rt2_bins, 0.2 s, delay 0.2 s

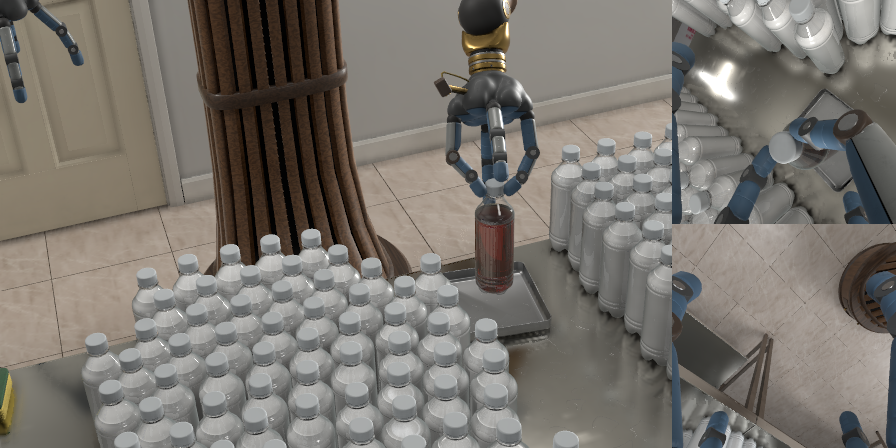R 457 -583 328, 0 0 -100, 0 100 0, 195, tips 0 -110 179, 109 0 179, 0 109 179, -109 0 179. L 1042 103 234, 63 -21 -75, -31 -95 0, 23, tips 0 21 178, 115 0 177, 0 -21 178, -116 0 177. Camera 2394 -496 1144, -81 20 -55, 29 95 -8

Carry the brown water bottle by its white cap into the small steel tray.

0 128 128 128 128 128 128 0 128 128 128 128 128 128 128 128 128 128 128 128 128 128 128 128 128 128 245 128 128 128 128 128 128 128 128 128 128 128 128
